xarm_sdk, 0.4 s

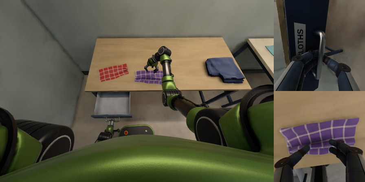R 642 -179 908, 0 -1 -100, -14 -99 1, 50, tips 0 -34 145, 12 33 147, -12 33 146. L 246 208 727, 83 -5 -56, -56 3 -83, 0, tips 0 7 144, 12 -1 144, -12 0 145. Base. Camera 94 -4 1661, 42 -3 -91, -8 -100 0
right.set_servo_cartesian([641.6, -178.5, 907.8, 179.7, 0.1, -8.1])
right.set_gripper_position(335)
right.move_thumb(0.0, -33.8, 145.0)
right.move_index(11.5, 32.9, 146.7)
right.move_middle(-11.5, 33.0, 146.5)
left.set_servo_cartesian([245.7, 208.1, 727.2, -123.8, -0.1, -93.5])
left.set_gripper_position(0)
left.move_thumb(0.0, 6.9, 144.4)
left.move_index(11.5, -0.9, 143.9)
left.move_middle(-11.5, 0.3, 144.6)
base.move(0.0, 0.0, 0.0)

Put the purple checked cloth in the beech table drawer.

right.set_servo_cartesian([641.8, -178.7, 901.4, 179.7, 0.1, -8.1])
right.move_thumb(0.0, -34.0, 145.1)
right.move_index(11.5, 33.0, 146.6)
right.move_middle(-11.5, 33.1, 146.4)
left.set_servo_cartesian([243.3, 208.2, 730.5, -124.1, 0.0, -93.6])
left.move_thumb(0.0, -12.0, 134.1)
left.move_index(11.5, 7.7, 139.4)
left.move_middle(-11.5, 11.7, 138.1)
base.move(-0.1, 0.0, 0.0)
